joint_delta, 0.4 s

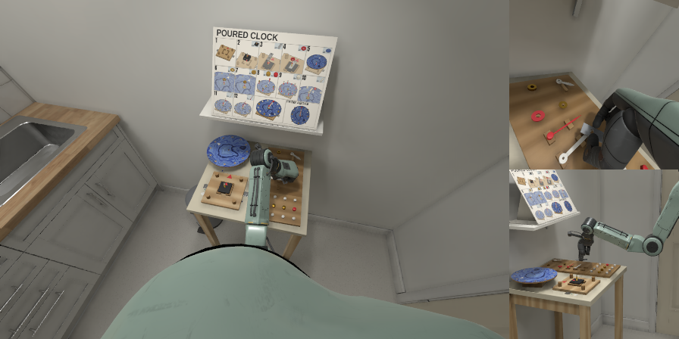R joints 22 18 93 -33 -91 69, 577 -310 50, 13 -1 -99, -8 -100 0, 5, tips 22 37 129, 24 71 131, 8 53 77, -13 51 68. Torso joints 710. Base. Head -17 53. Camera 101 -22 822, 58 -18 -80, -30 -96 0

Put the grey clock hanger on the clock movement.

R505442621636564231495t500506497i501495497m500502499r500500499 B500500500 E500500
